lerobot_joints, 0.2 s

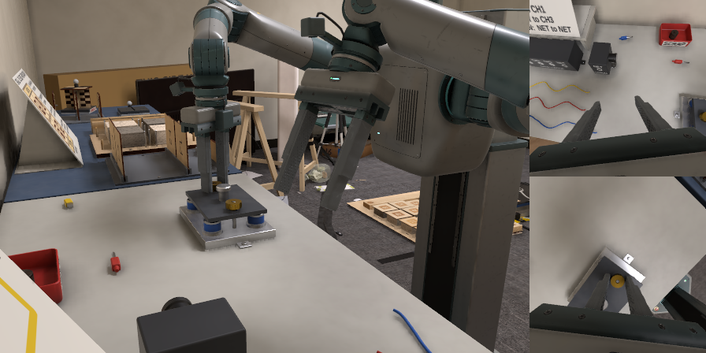R joints 114 11 -112 91 -66 74 132, 594 16 71, 0 0 -100, -86 -51 0, 37. L joints 95 66 -70 123 -102 102 71, 572 399 170, 45 15 -88, 30 -95 0, 80. Torso joints 556. Base. Camera 842 932 371, -35 -89 -29, -93 37 -1
{"right_j1.pos": 113.9, "right_j2.pos": 10.7, "right_j3.pos": -111.8, "right_j4.pos": 91.5, "right_j5.pos": -65.9, "right_j6.pos": 73.7, "right_j7.pos": 132.2, "right_grip.pos": 29, "left_j1.pos": 95.2, "left_j2.pos": 66.0, "left_j3.pos": -69.9, "left_j4.pos": 123.5, "left_j5.pos": -102.2, "left_j6.pos": 101.7, "left_j7.pos": 70.6, "left_grip.pos": 62, "t1.pos": 556.1, "forward.pos": 0.0, "left.pos": 0.0, "turn_left.pos": 0.0}

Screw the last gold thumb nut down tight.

{"right_j1.pos": 110.8, "right_j2.pos": 12.0, "right_j3.pos": -107.2, "right_j4.pos": 92.0, "right_j5.pos": -70.0, "right_j6.pos": 77.0, "right_j7.pos": 98.7, "right_grip.pos": 29, "left_j1.pos": 95.2, "left_j2.pos": 66.0, "left_j3.pos": -69.9, "left_j4.pos": 123.5, "left_j5.pos": -102.2, "left_j6.pos": 101.7, "left_j7.pos": 70.6, "left_grip.pos": 62, "t1.pos": 556.1, "forward.pos": 0.0, "left.pos": 0.0, "turn_left.pos": 0.0}
